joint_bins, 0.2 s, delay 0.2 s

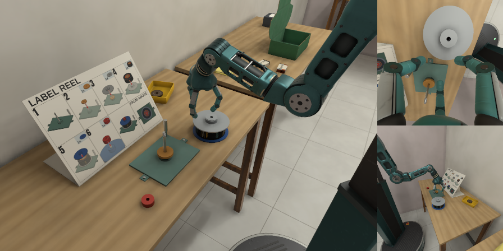R joints -34 8 99 -15 -70 -157, 434 209 137, 0 1 -100, -98 -20 0, 68, tips 0 -43 152, 37 21 152, -37 21 152. Torso joints 821. Base. Camera -298 531 687, 73 -28 -62, -35 -94 1

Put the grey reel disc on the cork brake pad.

135 128 117 129 139 126 118 128 128 128 128 128 128 128 128 128 128 128 128 128
